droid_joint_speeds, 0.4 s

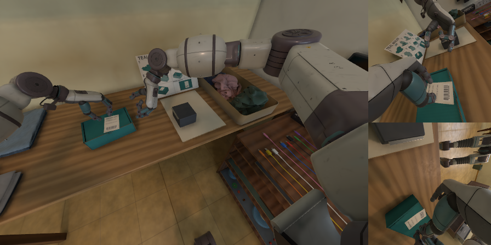R joints 120 42 -99 97 124 -58 -167, 741 -8 176, 40 76 -51, -80 2 -60, 54, tips 21 7 153, 21 108 155, 9 55 93. L joints 100 48 -72 92 96 -59 -29, 789 156 142, 0 -4 -100, -40 92 -4, 30, tips 22 -33 153, 30 -83 155, 6 -83 155. Torso joints 403. Base. Camera 218 -33 591, 59 -27 -76, -42 -91 0

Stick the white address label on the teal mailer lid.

[-0.01, 0.00, 0.00, 0.00, 0.00, 0.00, -0.01, 0.55, 0.000, 0.000, 0.000, 0.000, 0.000, 0.000, 0.000, 0.000, 0.000, -0.07, -0.08, -0.05, -0.09, -0.03, 0.08, -0.08, 0.75, 0.000, 0.011, 0.004, 0.000, -0.011, 0.001, 0.000, -0.001, 0.001, 0.003, 0.000, 0.000, 0.000]
